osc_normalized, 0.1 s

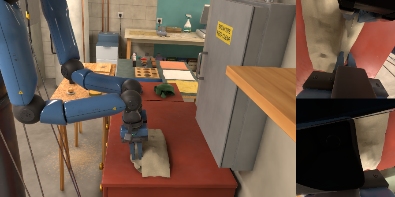R 453 -151 936, 14 0 -99, 99 0 14, 15. L 455 -40 935, 14 -1 -99, -99 1 -14, 14. Base. Camera 417 -979 1530, 7 91 -40, 100 -5 6

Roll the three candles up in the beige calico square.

[-0.008, 0.001, 0.001, 0.000, -0.009, 0.000, 0.58, -0.006, -0.003, -0.006, 0.000, 0.000, 0.000, 0.50, 0.000, 0.000, 0.000]
